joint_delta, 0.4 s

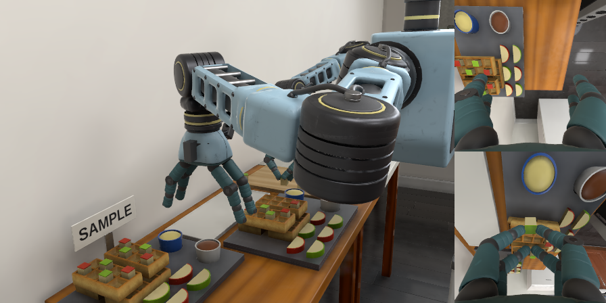R joints 90 38 -103 118 -87 59 63, 360 -17 967, -9 35 -93, -97 -24 0, 13, tips 19 -14 131, 19 15 131, -19 9 128, -19 -7 128. L joints 109 110 -101 138 -89 100 -146, 288 384 1050, 0 0 -100, -100 -9 0, 112, tips 19 73 127, 19 -72 127, -19 -72 127, -19 73 128. Torso joints 758. Base. Camera -127 889 1331, 57 -78 -28, -81 -58 -4

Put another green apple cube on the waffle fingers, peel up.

R484356504448427476700487t500505498i500492497m500500500r500500500 L500500500501501500501500t500499501i500501501m500501500r500501499 B500500500
